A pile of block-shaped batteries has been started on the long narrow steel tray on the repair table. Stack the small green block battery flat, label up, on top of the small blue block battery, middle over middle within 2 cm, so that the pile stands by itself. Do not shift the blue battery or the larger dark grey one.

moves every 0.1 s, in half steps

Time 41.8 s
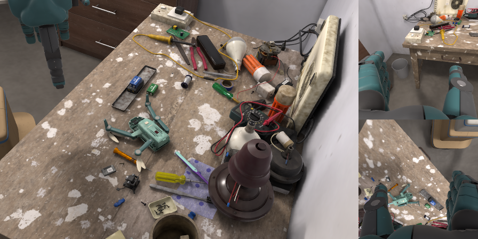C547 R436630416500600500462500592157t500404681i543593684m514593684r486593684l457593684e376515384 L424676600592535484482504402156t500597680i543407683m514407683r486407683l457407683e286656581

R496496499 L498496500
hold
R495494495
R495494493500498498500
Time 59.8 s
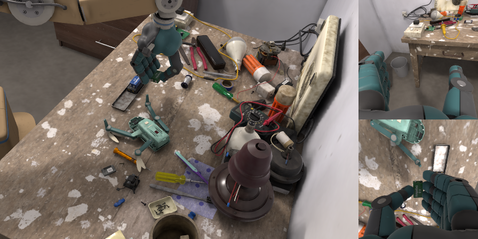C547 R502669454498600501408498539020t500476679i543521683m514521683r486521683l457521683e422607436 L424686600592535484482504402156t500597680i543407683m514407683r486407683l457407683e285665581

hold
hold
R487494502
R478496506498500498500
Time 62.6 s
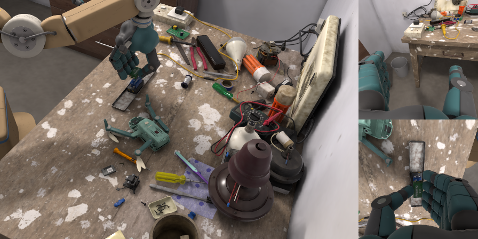C547 R484675464494600503408493539020t500476679i543521683m514521683r486521683l457521683e414628432 L424685600592535484482504402156t500597680i543407683m514407683r486407683l457407683e285665581

R498522500500502500500
R498522502
R496516499
R496508499
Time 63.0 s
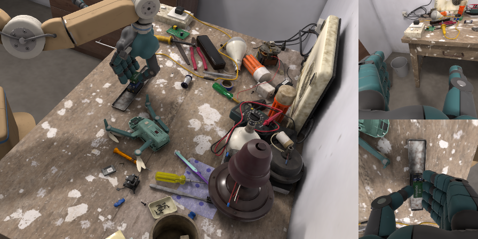C547 R484680464493600503408493540020t500476679i543521683m514521683r486521683l457521683e413629433 L424685600592535484482504402156t500597680i543407683m514407683r486407683l457407683e285665581

R496502499
R498500500
hold
hold
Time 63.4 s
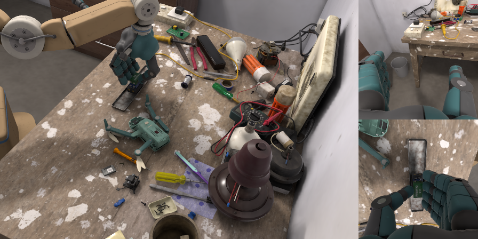C547 R484681464494600503408493540020t500476679i543521683m514521683r486521683l457521683e413630433 L424685600592535484482504402156t500597680i543407683m514407683r486407683l457407683e285665581

Rt500511497i500495499m500494498r500494498l500495499
Rt500504499i500498499m500498499r500498499l500498499
Rt500499500i500501500m500501500r500501500l500501500
Rt500499500i500501500m500501500r500501500l500501500
Rt500498500i500502500m500502500r500502500l500502500
Rt500498500i500502500m500502500r500502500l500502500
Rm500502500r500502500
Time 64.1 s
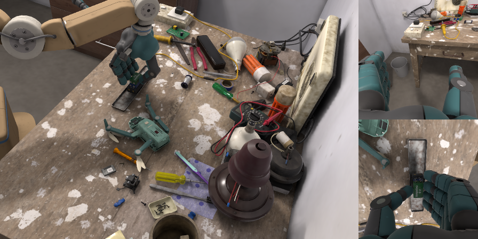C547 R484681464494600503408493540026t500473679i543524683m514524683r486524683l457524683e413630433 L424685600592535484482504402156t500597680i543407683m514407683r486407683l457407683e285665581

Rt500498500
R496494499t500497500i500503500m500503500r500503500l500503500
R496490499t500491501i500509500m500509500r500509500l500509500
R496482497t500485501i500514500m500514500r500514500l500514500
R498464498t500481501i500517500m500517500r500517500l500517500
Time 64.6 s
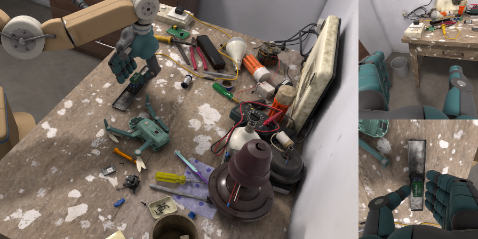C547 R484680464494600503408493540041t500466680i543533683m514533683r486533683l457533683e413629432 L424685600592535484482504402156t500597680i543407683m514407683r486407683l457407683e285665581

R500446500500500498500t500479500i500518500m500518500r500518500l500518500
R500434500503500493500t500478500i500519500m500519500r500519500l500519500
R500430498509500485500t500478500i500519500m500519500r500519500l500519500
R503430496512500478500t500478500i500519500m500519500r500519500l500519500
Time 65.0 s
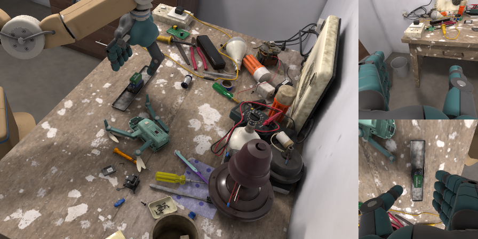C547 R485667464500600506408498540086t500443681i543555684m514555684r486555684l457555684e414628429 L424685600592535484482504402156t500597680i543407683m514407683r486407683l457407683e285665581

R506432499515500474500t500485500
R510434500517500473500i500508500m500508500r500508500l500508500
R512440502519502473500
R510454502517502477500
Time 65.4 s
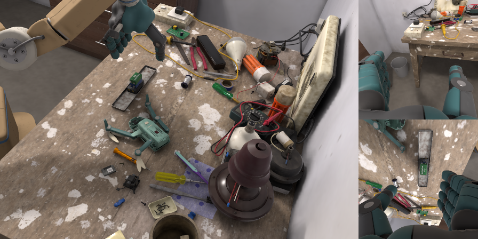C547 R488653465520596517409511541113t500430681i543568684m514568684r486568684l457568684e412630419 L424685600592535484482504402156t500597680i543407683m514407683r486407683l457407683e285665581

R510466502512500482500
R506480499508500489500
R502490500505500495500
R500494500
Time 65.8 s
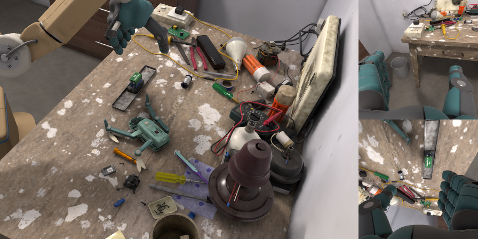C547 R489649465529593523411517542114t500429681i543569684m514569684r486569684l457569684e411631414 L424685600592535484482504402156t500597680i543407683m514407683r486407683l457407683e285665581

R498496500500500498500
hold
hold
hold
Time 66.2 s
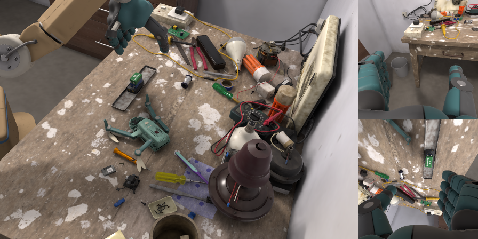C547 R490649466530593523411518542114t500429681i543569684m514569684r486569684l457569684e410631414 L424685600592535484482504402156t500597680i543407683m514407683r486407683l457407683e285665581

hold
hold
hold
hold
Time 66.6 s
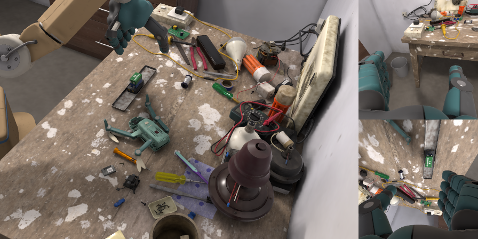C547 R490649466530593523411518542114t500429681i543569684m514569684r486569684l457569684e410631414 L424685600592535484482504402156t500597680i543407683m514407683r486407683l457407683e285665581

hold
hold
hold
hold
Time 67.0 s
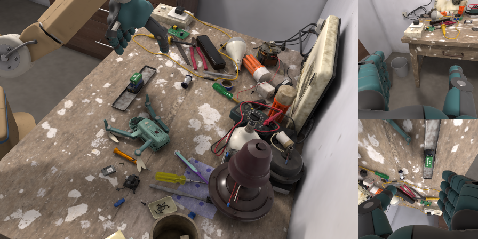C547 R490649466530593523411518542114t500429681i543569684m514569684r486569684l457569684e410631414 L424685600592535484482504402156t500597680i543407683m514407683r486407683l457407683e285665581

done
